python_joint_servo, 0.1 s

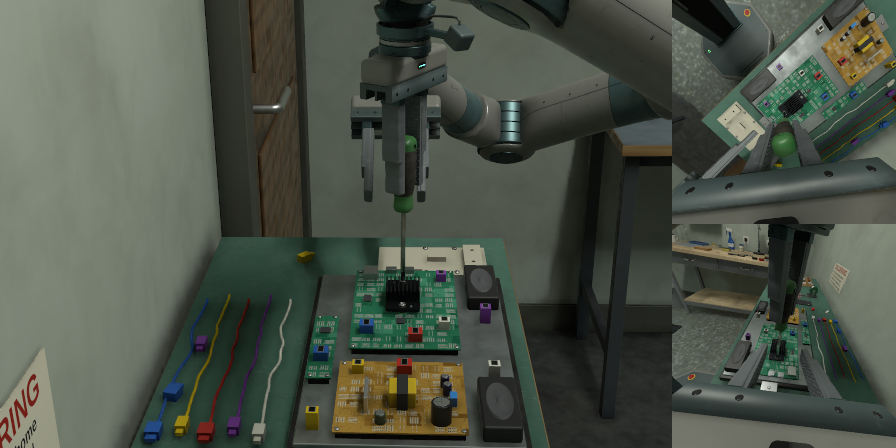R joints 54 37 -39 112 -76 71 -32, 554 -35 145, -3 88 -47, 100 4 0, 60. L joints 125 19 -110 103 121 -78 44, 539 36 187, 0 1 -100, 51 86 1, 33. Torso joints 613. Base. Camera 497 1234 629, 10 -92 -39, -99 -10 -2
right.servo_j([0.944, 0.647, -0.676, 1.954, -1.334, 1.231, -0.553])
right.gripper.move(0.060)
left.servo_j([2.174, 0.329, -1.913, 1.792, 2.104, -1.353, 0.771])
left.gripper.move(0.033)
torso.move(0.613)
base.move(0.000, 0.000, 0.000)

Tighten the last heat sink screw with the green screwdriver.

left.servo_j([2.140, 0.341, -1.870, 1.794, 2.073, -1.386, 0.546])
left.gripper.move(0.023)
